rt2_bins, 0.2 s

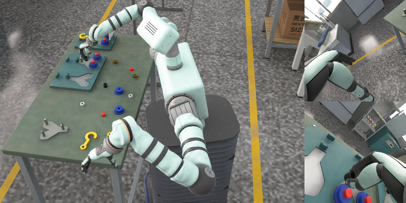R 486 -517 905, 0 1 -100, 83 -56 -1, 14, tips 13 25 105, 18 52 106, 4 50 106. L 392 427 1088, 0 0 -100, -100 0 0, 81, tips 13 10 103, 18 -89 104, 3 -89 105. Base. Camera 289 1173 2022, -8 -75 -66, -99 12 -2

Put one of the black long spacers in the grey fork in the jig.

0 139 103 127 128 128 70 255 128 128 128 128 128 128 128 128 128 128 128 128 128 128 128 0 128 128 128 128 128 128 128 128 128 128 128 128
